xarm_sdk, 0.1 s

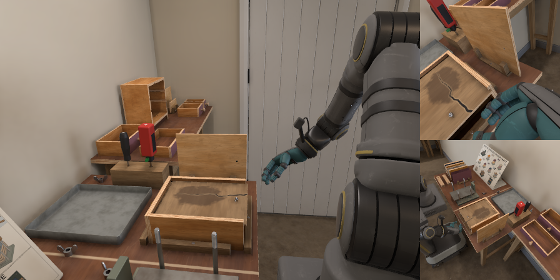R 174 -338 119, 53 69 -49, 48 -72 -49, 20, tips 13 23 104, 18 55 105, 4 56 105. Base. Camera 235 296 479, 14 -92 -36, -99 -14 -4
arm.set_servo_cartesian([174.0, -338.3, 118.7, -134.9, -45.9, -2.2])
arm.set_gripper_position(207)
arm.move_thumb(12.8, 23.5, 103.9)
arm.move_index(18.0, 55.2, 105.0)
arm.move_middle(3.6, 56.3, 104.9)
base.move(0.0, 0.0, 0.0)

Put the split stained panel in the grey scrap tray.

arm.set_servo_cartesian([170.8, -334.9, 113.2, -118.6, -43.1, -25.7])
arm.set_gripper_position(234)
arm.move_thumb(12.9, 21.7, 104.1)
arm.move_index(18.2, 56.1, 105.1)
arm.move_middle(3.6, 56.9, 105.1)
